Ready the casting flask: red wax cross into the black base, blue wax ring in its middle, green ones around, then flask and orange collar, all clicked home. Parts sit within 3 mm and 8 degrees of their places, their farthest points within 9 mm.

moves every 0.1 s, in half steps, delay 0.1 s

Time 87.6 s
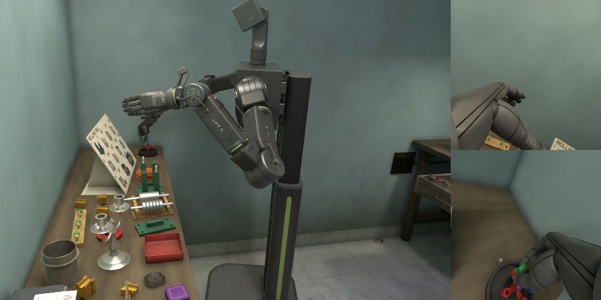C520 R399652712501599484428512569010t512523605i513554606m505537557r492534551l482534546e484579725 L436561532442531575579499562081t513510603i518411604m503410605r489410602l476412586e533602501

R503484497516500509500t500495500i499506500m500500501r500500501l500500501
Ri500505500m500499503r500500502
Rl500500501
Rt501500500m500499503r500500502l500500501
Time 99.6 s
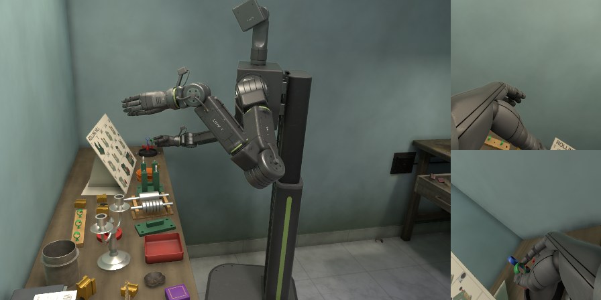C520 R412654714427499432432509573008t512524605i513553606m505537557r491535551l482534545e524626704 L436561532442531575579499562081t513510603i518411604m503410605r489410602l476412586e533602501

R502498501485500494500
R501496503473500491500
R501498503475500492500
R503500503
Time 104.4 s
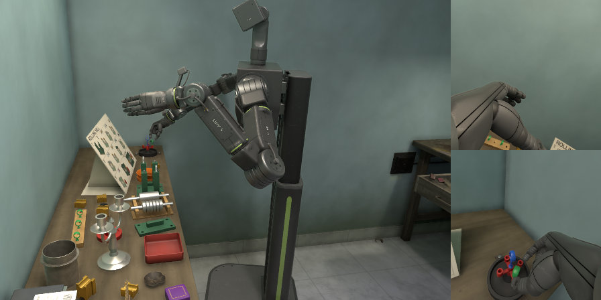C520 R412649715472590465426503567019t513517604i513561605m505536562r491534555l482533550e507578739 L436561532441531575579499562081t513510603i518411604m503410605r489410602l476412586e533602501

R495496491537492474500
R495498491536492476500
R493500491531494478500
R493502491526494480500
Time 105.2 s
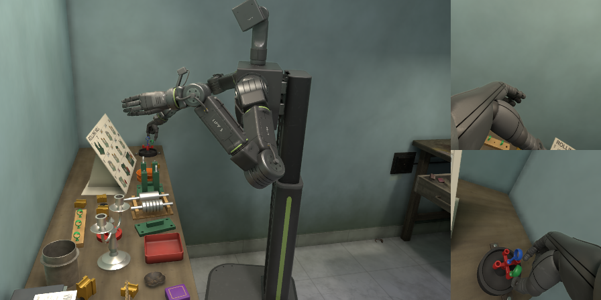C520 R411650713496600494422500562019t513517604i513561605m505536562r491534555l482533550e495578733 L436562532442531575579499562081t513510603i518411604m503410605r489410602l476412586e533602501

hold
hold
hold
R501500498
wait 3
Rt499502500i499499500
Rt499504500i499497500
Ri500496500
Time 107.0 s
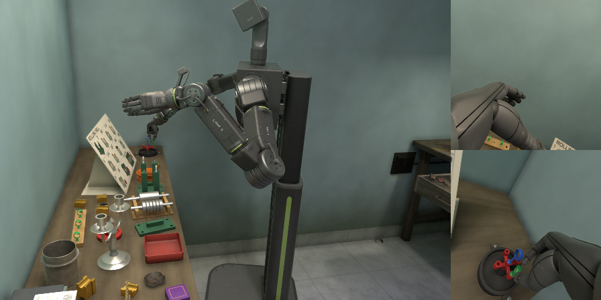C520 R411650713495600494422500562005t513526604i513551605m506536562r491534555l482533550e495578733 L436561532442531575579499562081t513510603i518411604m503410605r489410602l476412586e533602501

Rt500504500i500496500
Rt500504500i501495500
Rt500504500i501495500
Rt500504500i501495500
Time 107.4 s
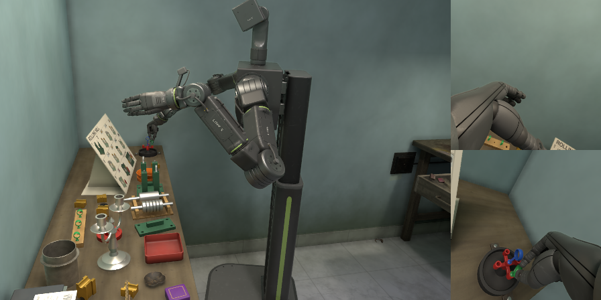C520 R411650713495600494422500562000t513530604i513547605m506536562r491534555l482533550e495578733 L436561532442531575579499562081t513510603i518411604m503410605r489410602l476412586e533602501

Rt500504500
Rt500504500
R503504499t500502500i500498499
R503510499t501505498i501492497m500500499r500500499
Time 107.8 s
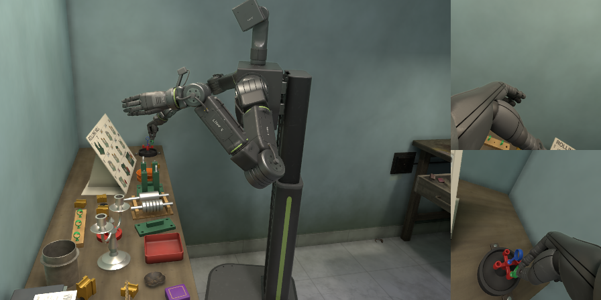C520 R411650713495600494422500562000t513533605i514544606m506536562r491534555l482533550e495578733 L436561532442531575579499562081t513510603i518411604m503410605r489410602l476412586e533602501

R502514501t500507498i501491497m500500497r500500497l501500498e493498497
R502518501e493502495
R504522502t501507498i502491497m500500497
R502524501m500500497r500500498l500500498
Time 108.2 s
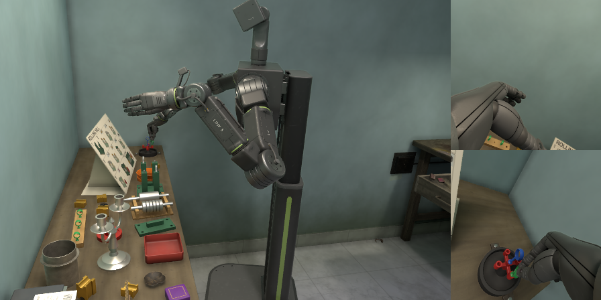C520 R411650713495600494422499562000t512534605i514543605m506536560r491534553l482533548e494578732 L437561531441531575579499562081t513510603i518411604m503410605r489410602l476412586e533601501

R504526502
hold
Rm500500498r500501498l501501498
hold
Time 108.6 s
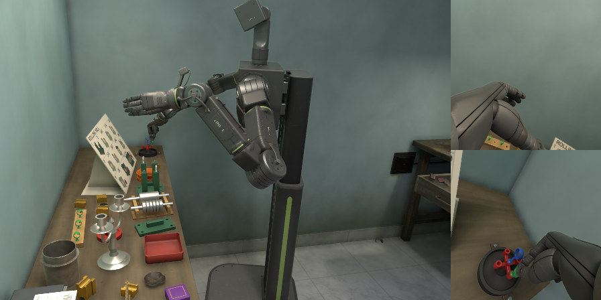C520 R411650713494600495422499562000t513534605i515542605m506536556r492534550l482534545e494578732 L437561531441531575579499562081t513510603i518411604m503410605r489410602l476412586e533601501

hold
R502502501t500505498i500494498m500501500
R502476501t500496499i499504500m500500503r500500502l500500501
R502446501498498499500t500487500i498514500m500500505r500499504l500499503
R502418501494496504500t500484500i498519500m500500505r500500503
R507410494487490510500m500500504r500500502
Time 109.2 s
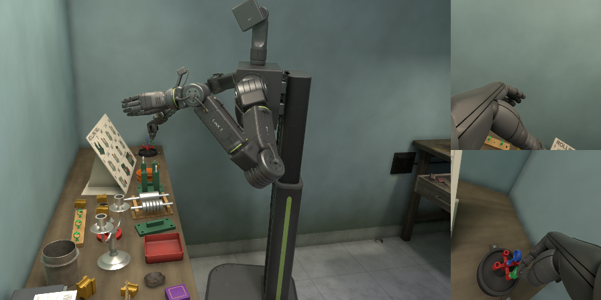C520 R410647713495600494421500562000t513530604i514546606m506536558r492534552l482534546e495577733 L435562532442531575579499562081t513510603i518411604m503410605r489410602l476412586e533602501

R507416488478486517500t500494500r500500502l500500501
R504430476471482518500l500500501
R501442461468480519500r500500502l500500501
R503456447466478518500l500500501
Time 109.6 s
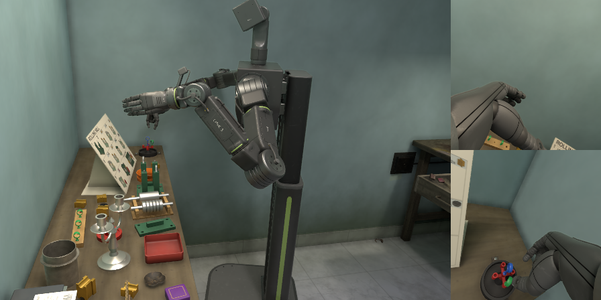C520 R411632711488598483417500556017t513518604i513561605m506536562r492534554l482533548e502571738 L436561532442531575579499562081t513510603i518411604m503410605r489410602l476412586e533602501

R503468436466478518500l500500501
R503478430467478517500l500500501e507496503
R502482429465480516500e502500501
R502486427466480514500e498502499
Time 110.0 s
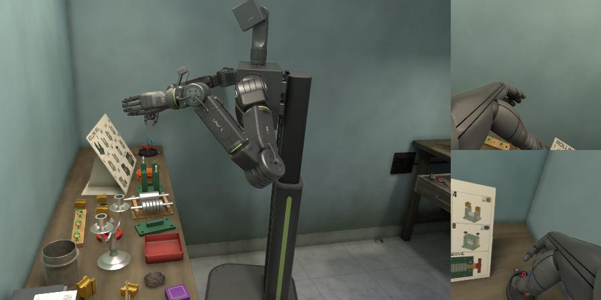C520 R411625698481589459410500543018t513518604i512561605m506536562r492534556l482533550e506570740 L436561532442531575579499562081t513510603i518411604m503410605r489410602l476412586e533601501

R503490432467482512500
R502492442476486510500
R503492458485492505500
R502494475
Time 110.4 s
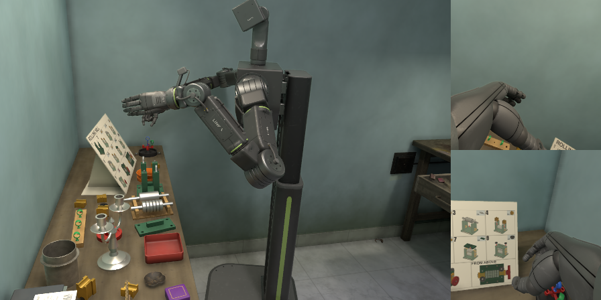C520 R411624687480580443406501534018t513518604i512561605m506536562r492534556l482533550e506571740 L436561532442531575579499562081t513510603i518411604m503410605r489410602l476412586e533602501

R503498488497498501500
hold
hold
hold
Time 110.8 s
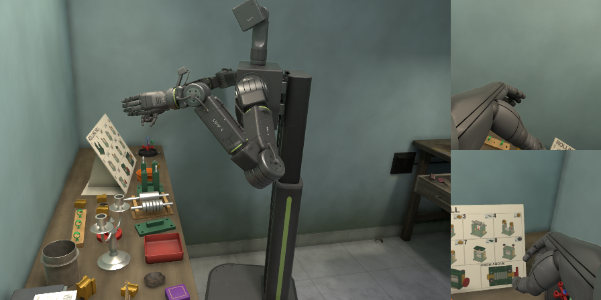C520 R411623684480578441405501532018t513518604i512561605m506536562r492534556l482533550e505571739 L436561532442531575579499562081t513510603i518411604m503410605r489410602l476412586e533602501

B500501501
B499507506
B497519515
B495532526
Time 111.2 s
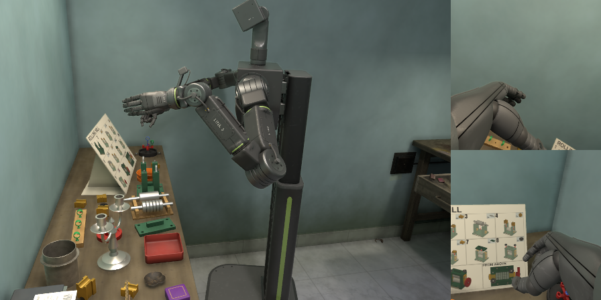C520 R410623681481578440405501531018t513518604i512561605m506536562r492534556l482533550e504571738 L437561530441531574578499563081t513510603i518411604m503410605r489410602l476412586e534602500

B493543535
B491552542
B490557546
B490557546
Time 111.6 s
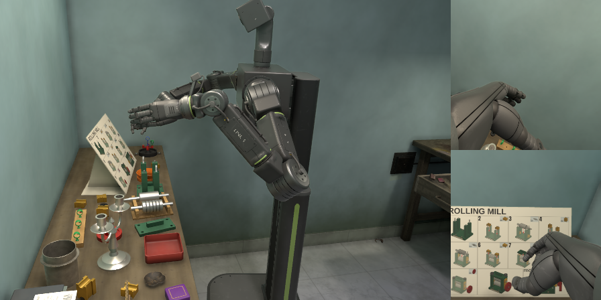C520 R406623645488578439402501520018t513518604i512561605m506536562r492534556l482533550e494571716 L450562497433531567571499571081t513510603i518411604m503410605r489410602l476412586e548602482

B491554544
B492548540
B493539533
R500500506 B495528523
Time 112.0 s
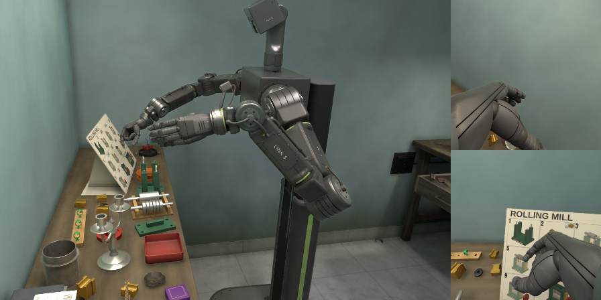C520 R407623601496578438400501507018t513518604i512561605m506536562r492534556l482533550e484571679 L471562460424531558560499580081t513510603i518411604m503410605r489410602l476412586e572602456

B498514512
B502507508
B509513516
B516527531
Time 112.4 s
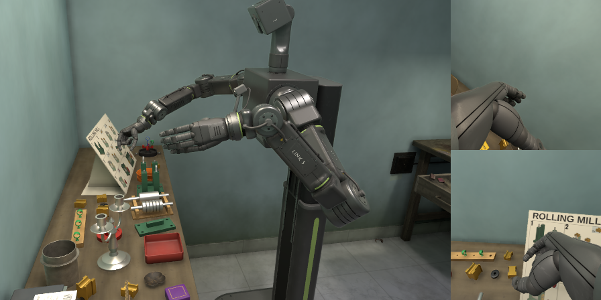C520 R407623593498578437400501504018t513518604i512561605m506536562r492534556l482533550e482571673 L475561455422531555558500582081t513510603i518411604m503410605r489410602l476412586e576601452

B522539545
B526547554
B527550556
B525547553
